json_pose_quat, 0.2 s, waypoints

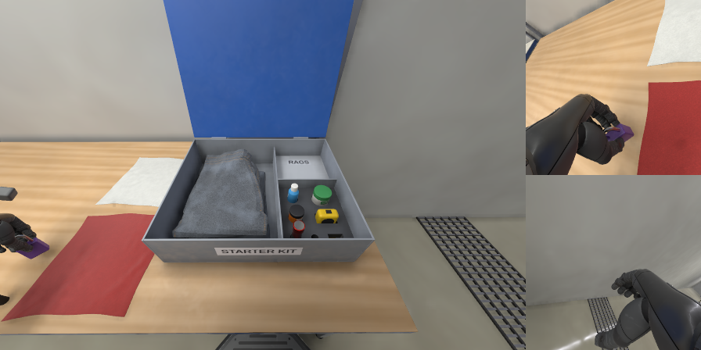R 398 -526 333, 24 -20 -95, 73 -61 31, 78, tips 15 0 124, 21 93 126, 4 93 125, -13 93 122, -27 92 108. L 339 638 64, -15 -14 -98, -70 -68 20, 15, tips 16 -30 124, 22 -61 125, 3 -60 125, -13 -55 122, -27 -56 109. Base. Head 0 38. Camera 124 1 527, 73 0 -69, 0 -100 0
{"right": {"position": [0.398, -0.526, 0.333], "rotation": [0.142, 0.896, 0.416, 0.067], "gripper": 0.078, "thumb": [0.015, 0.000, 0.124], "index": [0.021, 0.093, 0.126], "middle": [0.004, 0.093, 0.125], "ring": [-0.013, 0.093, 0.122], "little": [-0.027, 0.092, 0.108]}, "left": {"position": [0.339, 0.638, 0.064], "rotation": [0.092, 0.916, -0.389, -0.040], "gripper": 0.015, "thumb": [0.016, -0.030, 0.124], "index": [0.022, -0.061, 0.125], "middle": [0.003, -0.060, 0.125], "ring": [-0.013, -0.055, 0.122], "little": [-0.027, -0.056, 0.109]}, "base": [0.000, 0.000, 0.000], "head": [0.001, 0.665]}

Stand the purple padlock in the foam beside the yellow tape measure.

{"right": {"position": [0.397, -0.527, 0.333], "rotation": [0.141, 0.896, 0.416, 0.067], "ring": [-0.013, 0.094, 0.122], "little": [-0.027, 0.095, 0.107]}, "left": {"position": [0.341, 0.631, 0.100], "rotation": [0.086, 0.909, -0.405, -0.039], "gripper": 0.001, "thumb": [0.017, -0.047, 0.118], "index": [0.021, -0.049, 0.121], "middle": [0.004, -0.053, 0.122], "ring": [-0.013, -0.054, 0.122], "little": [-0.028, -0.057, 0.109]}, "head": [0.003, 0.664]}
